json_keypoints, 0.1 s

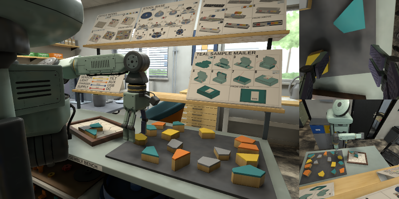R 497 -95 85, 1 1 -100, -99 12 0, 71. Base. Camera 11 -396 310, 87 45 -18, 46 -89 1
{"arm": {"points": [496.5, -96.2, 205.2, 542.1, -100.3, 85.4, 452.2, -89.6, 85.0]}, "base": [0.0, 0.0, 0.000]}

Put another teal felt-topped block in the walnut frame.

{"arm": {"points": [493.3, -136.6, 200.2, 538.3, -135.6, 80.1, 447.8, -137.5, 80.3]}, "base": [0.0, 0.1, 0.000]}
